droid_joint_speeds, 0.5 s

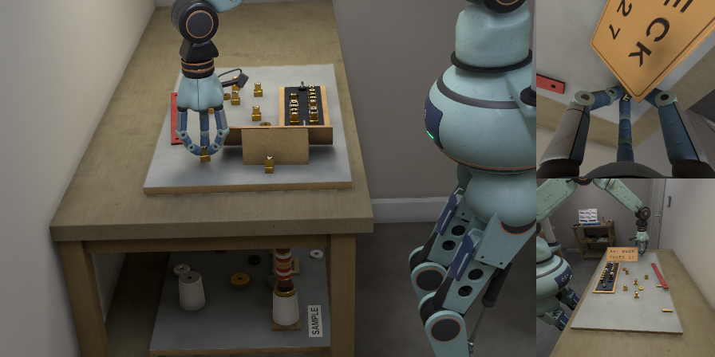R joints -21 48 77 -2 50 -70, 567 218 60, 1 1 -100, -3 100 1, 11, tips 0 -12 146, 12 6 147, -13 6 147. Torso joints 316. Base. Camera 390 1538 722, 4 -87 -49, -100 -2 -4

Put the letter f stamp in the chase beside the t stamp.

[0.06, -0.34, 0.19, 0.01, 0.15, -0.07, 1.00, 0.000, 0.000, 0.000, 0.000, 0.000, 0.000, 0.002, 0.001, 0.000, 0.000, 0.000, 0.000, 0.000]
